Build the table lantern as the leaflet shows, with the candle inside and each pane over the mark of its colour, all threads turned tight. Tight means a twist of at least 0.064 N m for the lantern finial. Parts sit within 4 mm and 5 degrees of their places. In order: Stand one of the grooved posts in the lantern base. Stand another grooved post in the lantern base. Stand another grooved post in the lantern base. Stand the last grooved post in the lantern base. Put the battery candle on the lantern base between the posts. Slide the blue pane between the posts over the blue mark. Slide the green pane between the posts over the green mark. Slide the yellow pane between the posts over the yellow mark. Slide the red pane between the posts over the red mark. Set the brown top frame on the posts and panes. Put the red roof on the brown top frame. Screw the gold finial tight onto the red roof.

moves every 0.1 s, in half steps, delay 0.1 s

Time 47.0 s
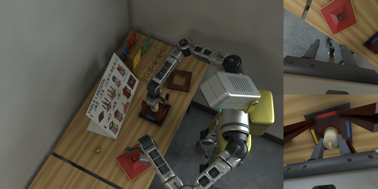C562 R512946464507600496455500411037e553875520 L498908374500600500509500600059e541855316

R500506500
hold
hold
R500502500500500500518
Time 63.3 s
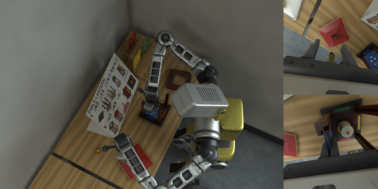C562 R506935452499600500544500590002e523855518 L471908376500600500509500600059e513871320

hold
hold
hold
R500490500
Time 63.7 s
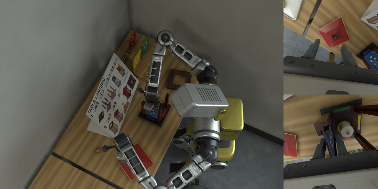C562 R507935452499600500544500590028e523855518 L471908376500600500509500600059e513871320

R500468500
R502442501
R502418501
R499412506500502500508
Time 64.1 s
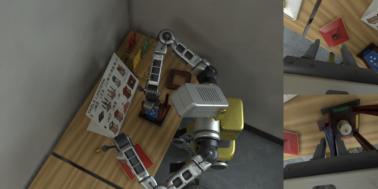C562 R507927452499600500544500590028e526851519 L471908376500600500509500600059e513871320

R497428523500510500500
R497450552501520498500e544484537
R495470587501532498500e562500560
R491486612500542500500e576518576
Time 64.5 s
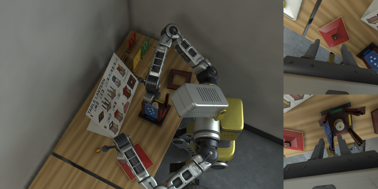C562 R506912460500600500553500585036e536848528 L471908376500600500509500600059e513871320

R492498623500546500500
R491502625502546501500
R490506627503548499500
R490508627503548499500
